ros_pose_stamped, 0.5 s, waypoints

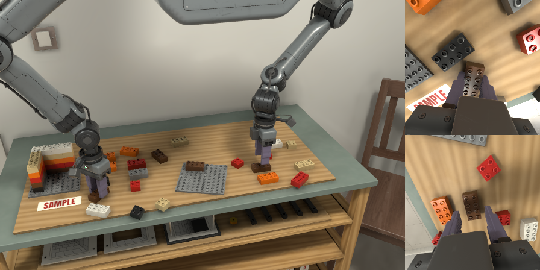R 138 -197 65, 0 0 -100, 100 -5 0, 47. L 147 355 31, 0 0 -100, -71 -70 0, 31. Base. Camera -861 287 787, 83 -23 -50, -27 -96 -1
right_pose: {position: {x: 0.1378, y: -0.1975, z: 0.0648}, orientation: {x: -0.724, y: -0.690, z: 0.000, w: 0.000}}
right_gripper: {position: 0.0465}
left_pose: {position: {x: 0.1466, y: 0.3555, z: 0.0309}, orientation: {x: 0.923, y: -0.385, z: 0.001, w: 0.002}}
left_gripper: {position: 0.0305}
base: {forward: 0.0000, left: 0.0000, turn_left: 0.000}

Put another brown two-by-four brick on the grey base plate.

right_pose: {position: {x: 0.1379, y: -0.1970, z: 0.0647}, orientation: {x: -0.725, y: -0.689, z: 0.001, w: 0.000}}
left_pose: {position: {x: 0.1477, y: 0.3536, z: 0.0609}, orientation: {x: 0.921, y: -0.389, z: 0.001, w: 0.001}}
left_gripper: {position: 0.0000}
